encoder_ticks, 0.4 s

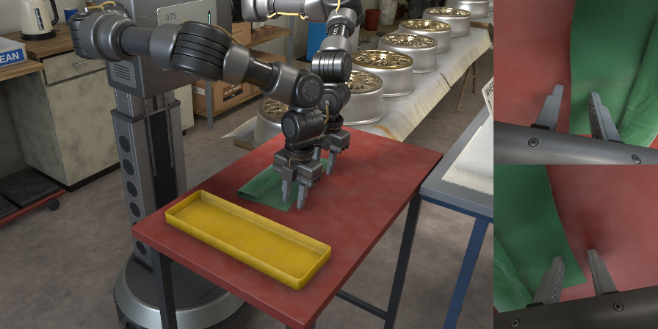R joints 96 3 -121 74 -63 17 70, 570 -86 13, -6 0 -100, 100 3 -6, 32. L joints 97 8 -120 85 -62 13 79, 536 97 14, -6 0 -100, -100 -2 6, 33. Torso joints 737. Base. Camera 1097 -855 642, -58 65 -50, 75 66 -1
3140,2085,670,2886,1331,2244,2847,32,3151,2136,682,3018,1343,2193,2951,33,737,0,0,2048

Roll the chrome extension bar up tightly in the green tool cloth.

3131,2088,671,2894,1334,2234,2852,10,3142,2133,680,3017,1343,2186,2953,10,736,0,0,2048
